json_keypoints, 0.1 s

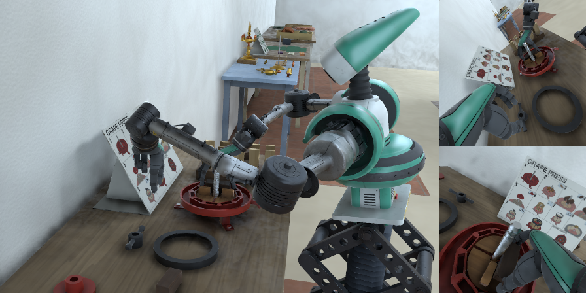R 456 85 85, -4 21 -98, 97 25 1, 88, tips 15 -7 125, 24 97 126, 6 97 125, -10 42 57, -22 41 51. L 468 442 213, 0 0 -100, -44 90 0, 33, tips 16 -23 124, 23 -71 125, 7 -70 126, -10 -41 66, -21 -39 60. Base. Camera -142 1408 697, 39 -86 -32, -91 -42 4
{"right": {"points": [461.0, 59.3, 201.7, 403.3, 71.2, 84.0, 508.0, 98.5, 85.2], "thumb": [14.5, -6.6, 124.7], "index": [23.6, 96.7, 125.5], "middle": [6.5, 96.6, 125.5], "ring": [-10.3, 41.8, 56.7], "little": [-22.1, 41.4, 51.1]}, "left": {"points": [467.8, 442.2, 332.7, 456.2, 465.7, 212.7, 479.3, 418.2, 212.8], "thumb": [15.5, -22.8, 124.5], "index": [23.5, -70.8, 125.3], "middle": [6.6, -70.4, 125.7], "ring": [-9.7, -40.5, 65.9], "little": [-21.4, -39.4, 59.6]}, "base": [0.0, 0.0, 0.000]}

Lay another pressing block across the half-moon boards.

{"right": {"points": [460.3, 58.3, 229.0, 398.9, 69.3, 111.1, 511.2, 98.5, 112.5], "thumb": [14.5, -11.3, 123.1], "index": [23.6, 100.9, 126.1], "middle": [6.4, 102.7, 125.3], "ring": [-10.4, 40.3, 62.2], "little": [-21.1, 39.9, 55.5]}, "left": {"points": [467.8, 442.2, 332.7, 456.2, 465.8, 212.7, 479.4, 418.1, 212.8], "thumb": [15.4, -22.3, 124.5], "index": [23.5, -70.8, 125.2], "middle": [6.6, -70.5, 125.6], "ring": [-9.7, -40.5, 66.0], "little": [-21.2, -39.4, 59.7]}, "base": [0.0, 0.2, 0.000]}
